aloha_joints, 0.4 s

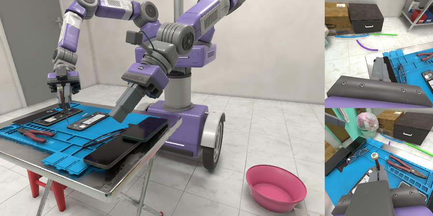R joints 23 70 13 76 -102 -22 36, 665 -119 84, 61 58 -54, 69 -73 0, 8. L joints 26 77 37 56 125 -15 -13, 753 169 121, 70 -31 -64, -40 -92 0, 0. Torso joints 12. Camera 1045 421 272, -84 -42 -35, -44 90 -4
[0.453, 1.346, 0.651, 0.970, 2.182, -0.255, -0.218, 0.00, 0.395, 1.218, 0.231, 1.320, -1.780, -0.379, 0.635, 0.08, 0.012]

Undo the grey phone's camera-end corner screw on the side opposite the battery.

[0.453, 1.347, 0.651, 0.970, 2.182, -0.254, -0.218, 0.00, 0.436, 1.199, 0.338, 1.470, -0.962, -0.264, -0.129, 0.00, 0.012]
